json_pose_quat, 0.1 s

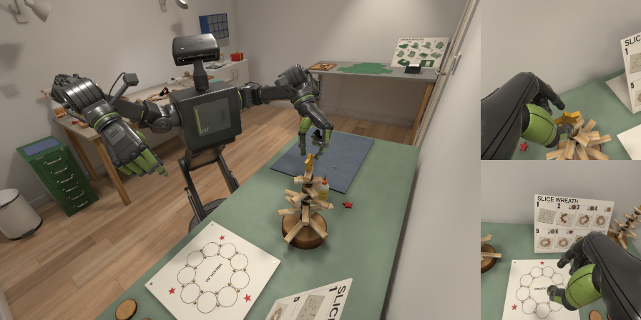R 521 -299 378, 1 43 -90, 100 0 1, 18, tips 15 23 124, 15 70 125, 6 43 75, -10 40 66, -21 39 60. L 621 81 324, 18 -38 -91, -93 -38 -3, 12, tips 15 -27 124, 15 -66 126, 6 -43 73, -10 -40 66, -22 -39 59. Base. Camera 1014 -321 671, -76 36 -55, 48 87 -9
{"right": {"position": [0.521, -0.299, 0.378], "rotation": [0.151, -0.691, -0.689, -0.160], "gripper": 0.018, "thumb": [0.015, 0.023, 0.124], "index": [0.015, 0.070, 0.125], "middle": [0.006, 0.043, 0.075], "ring": [-0.010, 0.040, 0.066], "little": [-0.021, 0.039, 0.060]}, "left": {"position": [0.621, 0.081, 0.324], "rotation": [0.108, 0.808, -0.548, 0.185], "gripper": 0.012, "thumb": [0.015, -0.027, 0.124], "index": [0.015, -0.066, 0.126], "middle": [0.006, -0.043, 0.073], "ring": [-0.010, -0.040, 0.066], "little": [-0.022, -0.039, 0.059]}, "base": [0.000, 0.000, 0.000]}

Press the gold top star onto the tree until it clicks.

{"right": {"thumb": [0.015, 0.024, 0.124]}, "left": {"position": [0.604, 0.093, 0.351], "rotation": [0.112, 0.797, -0.565, 0.183], "gripper": 0.013, "index": [0.015, -0.066, 0.125], "little": [-0.021, -0.039, 0.059]}}
